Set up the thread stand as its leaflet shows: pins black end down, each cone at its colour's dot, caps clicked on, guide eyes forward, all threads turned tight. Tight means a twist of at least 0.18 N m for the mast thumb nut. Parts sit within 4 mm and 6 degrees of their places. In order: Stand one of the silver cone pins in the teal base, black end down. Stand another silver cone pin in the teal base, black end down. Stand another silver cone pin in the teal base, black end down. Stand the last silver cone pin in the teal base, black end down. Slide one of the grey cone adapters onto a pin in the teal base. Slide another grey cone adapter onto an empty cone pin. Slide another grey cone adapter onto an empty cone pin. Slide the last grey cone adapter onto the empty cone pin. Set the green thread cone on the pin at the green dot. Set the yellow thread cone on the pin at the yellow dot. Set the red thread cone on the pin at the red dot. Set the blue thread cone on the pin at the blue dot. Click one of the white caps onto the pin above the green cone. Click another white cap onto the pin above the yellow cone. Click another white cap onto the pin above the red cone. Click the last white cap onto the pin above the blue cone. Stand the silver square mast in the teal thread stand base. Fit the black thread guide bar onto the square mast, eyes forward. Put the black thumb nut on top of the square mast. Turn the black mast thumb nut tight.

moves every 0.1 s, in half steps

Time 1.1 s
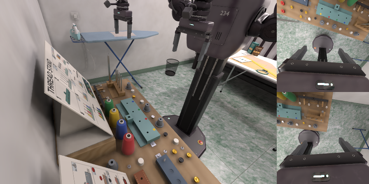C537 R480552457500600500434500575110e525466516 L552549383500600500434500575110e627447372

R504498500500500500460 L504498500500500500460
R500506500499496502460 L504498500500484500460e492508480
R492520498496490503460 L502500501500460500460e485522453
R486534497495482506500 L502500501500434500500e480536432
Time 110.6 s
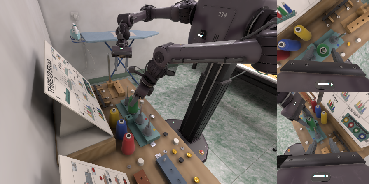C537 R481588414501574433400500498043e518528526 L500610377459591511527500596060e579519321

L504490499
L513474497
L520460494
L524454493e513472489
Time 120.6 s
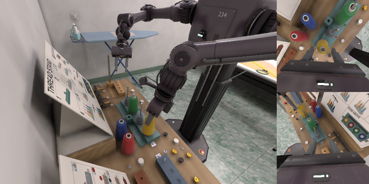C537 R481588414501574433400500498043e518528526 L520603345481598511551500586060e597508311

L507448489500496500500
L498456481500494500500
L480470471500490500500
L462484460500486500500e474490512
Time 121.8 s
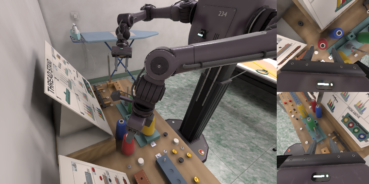C537 R481588414501574433400500498043e518528526 L500605326480598506528500596060e584511317

hold
L502502499
hold
hold
hold
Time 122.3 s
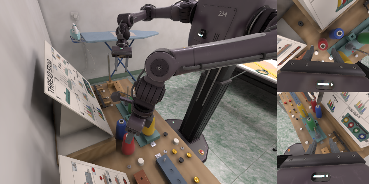C537 R481588414501574433400500498043e518528526 L500606326480598506528500596060e584512317

L500514500
L496532501
L494540501
L492536500e478520515
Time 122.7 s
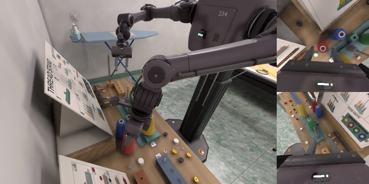C537 R481588414501574433400500498043e518528526 L498612326480598506527500596060e582515319

L496532501e480514516
L498524501
L501512502
hold
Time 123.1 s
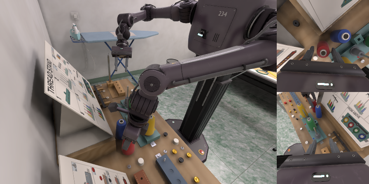C537 R481588414501574433400500498043e518528526 L497617326480598506528500596060e580517321

hold
L502498499
L502498499500500500494
hold
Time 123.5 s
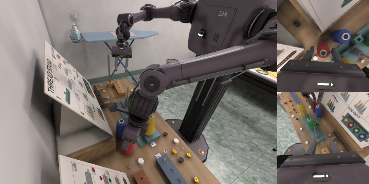C537 R481588414501574433400500498043e518528526 L497617326480598505528500596060e580517321

hold
hold
L504498501500500500494
hold
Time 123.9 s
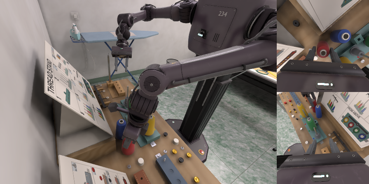C537 R481588414501574433400500498043e518528526 L497617326480598505528500596048e580517321

L502498499502500500494
hold
L504500501500500500494
L504500501
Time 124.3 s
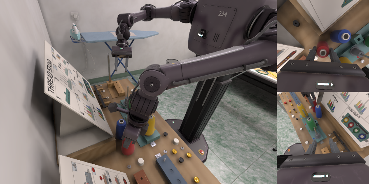C537 R481588414501574433400500498043e518528526 L497617326480598506528500596044e580517321

L504496501
L504480501
L502458500500502502500
L503434503500508502500
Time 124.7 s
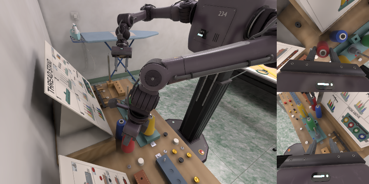C537 R481588414501574433400500498043e518528526 L497611326480598506529500596044e581515320

L508416508500512500500
L510406519500516500500
L512404528500520500500e507444504
L514404536500524498500
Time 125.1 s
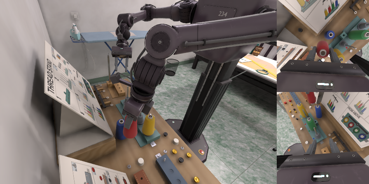C537 R481588414501574433400500498043e518528526 L499591331481598508542500591044e585504318

L518408545500524498500
L523418557500526500500
L526426564500526500500
L528440572500524500500
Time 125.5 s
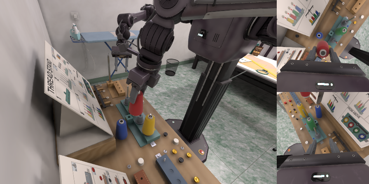C537 R481588414501574433400500498043e518528526 L503574344483598512558501581044e588494319

L529454579500522500500
L528478572500518498500
L524500561502514499500e492494508
L518522545502512500500
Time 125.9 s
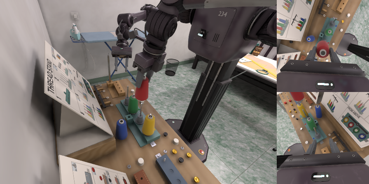C537 R481588414501574433400500498043e518528526 L508571359485598514568500573044e588491321

L514536528500510500500
L509538514500506500500
L505528505500504500500
L504516501
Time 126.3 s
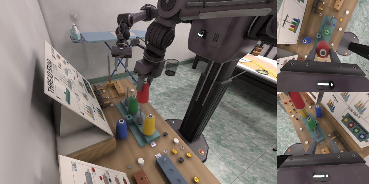C537 R481588414501574433400500498043e518528526 L510578362486598514572500570044e586494320

L502504499
hold
hold
hold
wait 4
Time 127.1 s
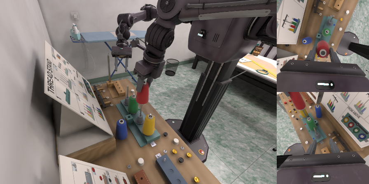C537 R481588414501574433400500498043e518528526 L509578362486598514572500570044e586494320

L504508499501500502500
L504522499
L505540497
L502552499500500502500
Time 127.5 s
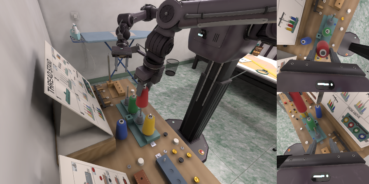C537 R481588414501574433400500498043e518528526 L510585361485598515572500570044e586497320

L502562500
L504566501e485532503
L504566499e485530505
L502560499e487532503
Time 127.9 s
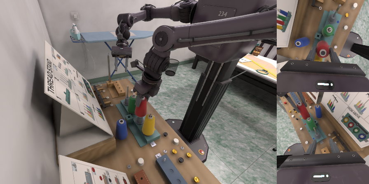C537 R481588414501574433400500498043e518528526 L510600362485598515572501570044e583504319

L504548499e489528504
L504534499e488518507
L502522500
L502516500
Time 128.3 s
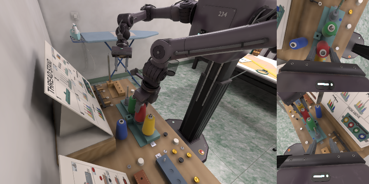C537 R481588414501574433400500498043e518528526 L510607362485598515572501570044e581508320

L504514499
L504512499
L502506499
hold
hold
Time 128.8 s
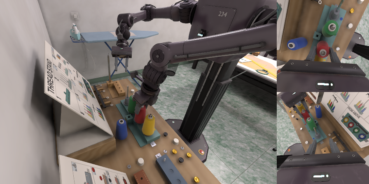C537 R481588414501574433400500498043e518528526 L510610361485598515572501570044e581510320

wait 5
L502500500500500500516
hold
hold
hold
